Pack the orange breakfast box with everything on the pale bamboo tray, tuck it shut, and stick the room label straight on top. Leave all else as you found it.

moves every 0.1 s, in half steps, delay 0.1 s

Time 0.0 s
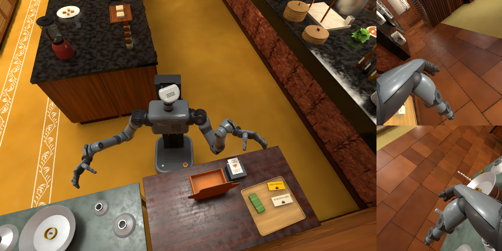C558 R351790336566486426425493435096t517487622i529606624m506607625r482607621e381855445 L598744367514488402402513485096t517513622i529394624m506393625r482393621e563844412

hold
R500496500 L500498500
R500490500e500490500 L500490500e500490500
R500480500e502478500 L500478500e500480500
R500470500e502468500 L500470502e498470502
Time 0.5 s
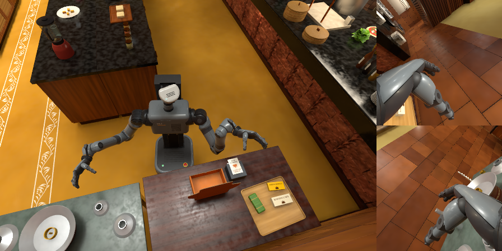C558 R351787335566486426425493435096t517487622i529606624m506607625r482607621e380853445 L598742366514488402402513485096t517513622i529394624m506393625r482393621e563841412

R500462502e500462500 L500462502e500462500
R500452502e498458500 L500454500e504454497
R500448500e494456497 L500448500e507448493
R500450500e496456498 L500450500e505450493
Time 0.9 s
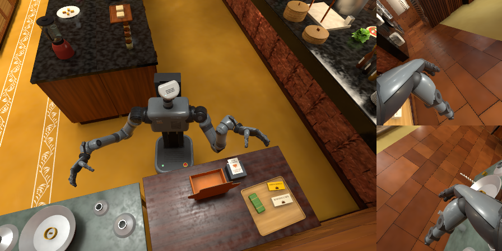C558 R351777336566486426425493435096t517487622i529606624m506607625r482607621e380844445 L598732367514488402402512485096t517513622i529394624m506393625r482393621e564832411

R500456500e500458498 L500456500e500456498
R500458500e500458500 L500458500e498458500
R500460500e500458500 L500460500e500460500
R500460500e500460500 L500460500e500460502
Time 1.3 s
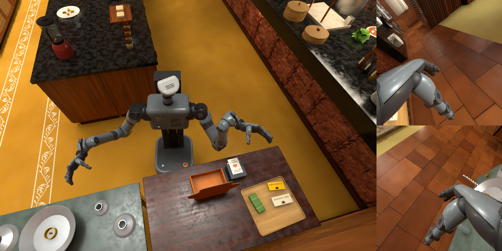C558 R351769336566486426425493435096t517487622i529606624m506607625r482607621e380837445 L598724367514488402402513485096t517513622i529394624m506393625r482393621e564825411

R500458500e500460500 L500460500e500460500
R500460500e500460500 L500460502e500460500
R500462500e502460500 L500462502e498462502
R500460500e502460500 L500460500e500460502
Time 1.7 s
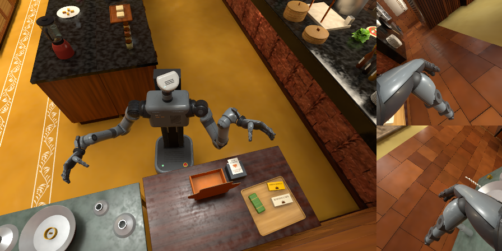C558 R351760336566486426425493435096t517487622i529606624m506607625r482607621e380829445 L598715367514488402402513485096t517513622i529394624m506393625r482393621e564816411

R500460500e502458502 L502460500e500460502
R500458500e500458502 L500458500e500458500
R500458500e500458500 L500458500e498458500
R500456500e500458500 L500456500e500456498
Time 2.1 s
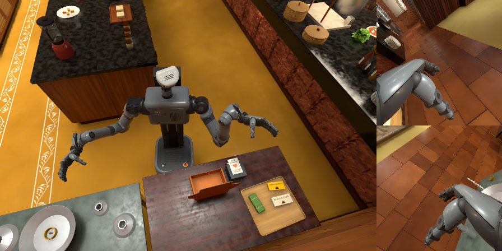C558 R351752336566486426425493435096t517487622i529606624m506607625r482607621e380820445 L598706367514488402402513485096t517513622i529394624m506393625r482393621e564807411

R500458500e500458500 L500458500e500458500
R500460500e500460500 L500460500e500460500
R500460502e502460500 L500460500e500460500
R500460502e502460500 L500460500e500460502
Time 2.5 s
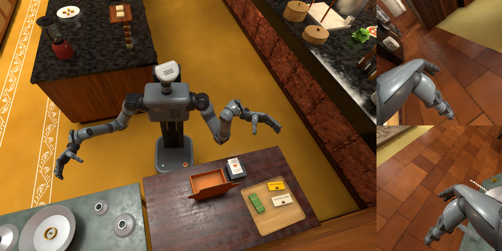C558 R351741336566486426425493435096t517487622i529606624m506607625r482607621e380808445 L598696367514488402402513485096t517513622i529394624m506393625r482393621e564796411

R500458500e500458500 L500458500e500458502
R500462500e502458502 L500462502e498462504
R500470500e505460505 L500470502e493470509
R500480500e505472505 L500480500e493480507
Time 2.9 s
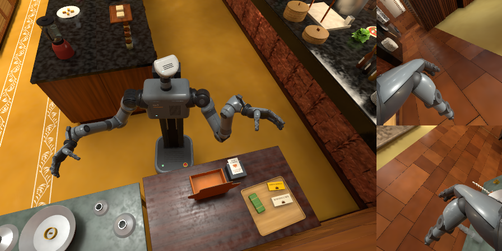C558 R351734336566486426425493435096t517487622i529606624m506607625r482607621e380801445 L598689367514488402402512485096t517513622i529394624m506393625r482393621e564789411

R500490500 L500490500
hold
hold
hold
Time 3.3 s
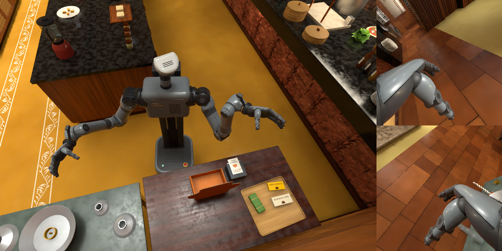C558 R351733336566486426425493435096t517487622i529606624m506607625r482607621e381798446 L598687367514488402402513485096t517513622i529394624m506393625r482393621e563787412

hold
hold
B500500498
B500500492
B500500484
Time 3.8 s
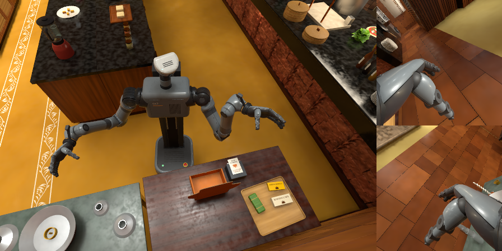C558 R351732336565486426424493435096t517487622i529606624m506607625r482607621e380798446 L598687366514488402402512485096t517513622i529394624m506393625r482393621e563787412

L500498500 B500500476
R498500502 L498498500 B500500469
B500500462
R498500502 B500500456
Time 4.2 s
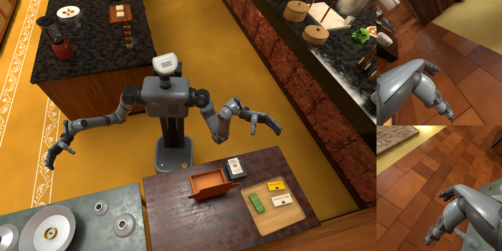C558 R341732345560486421420493441096t517487622i529606624m506607625r482607621e379798451 L590687357506488401401513492096t517513622i529394623m506393625r482393621e559786406

L498500500 B500500450
B500500445
R500500502 L498498500 B500500438
B500500433
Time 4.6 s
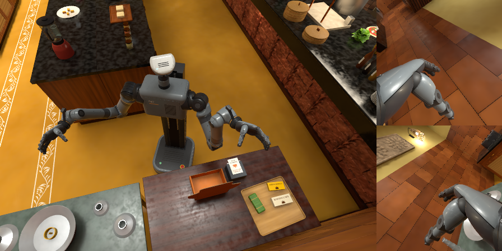C558 R324732367547486413412493454096t517487622i529606624m506607625r482607621e378798465 L572687340491488401401512508096t517513622i529394623m506393625r482393621e549786394

B500500429
L498500500 B500500426
R500498502 B500500422
B500500418
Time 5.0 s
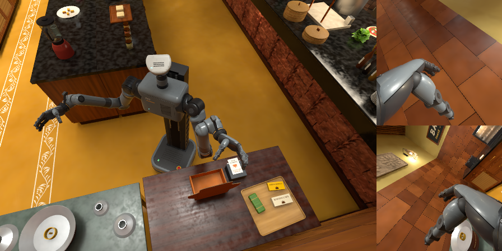C558 R306732401527486405404493474096t517487622i529606624m506607625r482607621e380798484 L542687321470488405405513528096t517513622i529394623m506393625r482393621e533786379

B500500417
R500500502 B500500416
B500500415
B500500413
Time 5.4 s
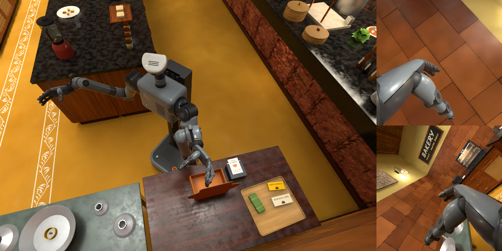C558 R295732444503486401400493498096t517487622i529606624m506607625r482607621e387798506 L504687308448488416415513551096t517513622i529394623m506393625r482393621e510786367

B500500414
B500500416
B500500418
B500500421
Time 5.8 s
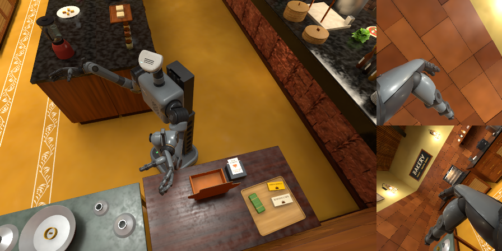C558 R295732489478486404403493523096t517487622i529606623m506607625r482607621e400798526 L463687305428488432431513571096t517513622i529394623m506393625r482393621e483786360

B500500423
B500500427
R500500500 B500500432
B500500437
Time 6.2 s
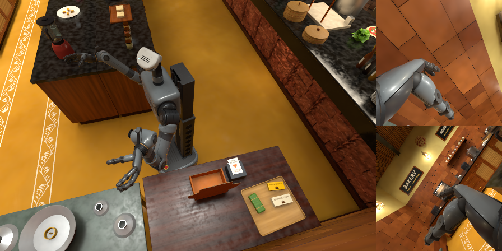C558 R307732532454486412412493547096t517487622i529606623m506607625r482607621e420798543 L424687312413488452450513586096t517513622i529394623m506393625r482393621e454786361

L502500498 B500500442
B500500448
R500498498 L502500498 B500500453
B500500460
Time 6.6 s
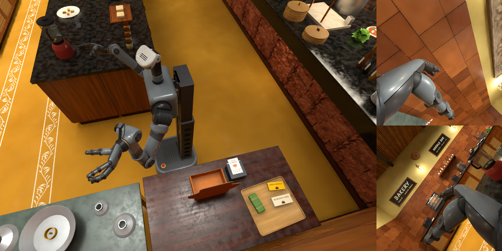C558 R320732557441486421421493561096t517487622i529606623m506607625r482607621e433798551 L399687322407488466465513593096t517513622i529394623m506393625r482393621e437786365

R498500498 B500500467
L502500498 B500500474
B500500481
L502500498 B500500489
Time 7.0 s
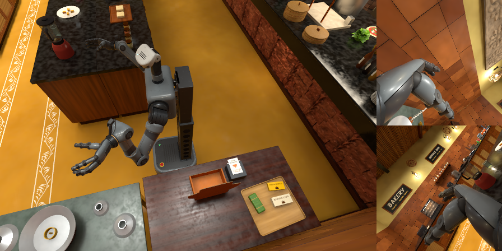C558 R327732569435486426426493567096t517487622i529606623m506607625r482607621e439798553 L389687328404488474472513595096t517513622i529394623m506393625r482393621e430786368

R500498496 L502500498 B499500495
B494500499
R500500498 B485500501
B474500501
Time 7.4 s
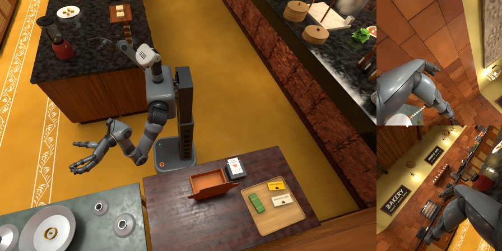C558 R329733571434486427427493568096t517487622i529606623m506607625r482607621e442798554 L388687329404488475474513596096t517513622i529394623m506393625r482393621e429786369

B464500500
B454500500
R508496503 B446500500
B439500500
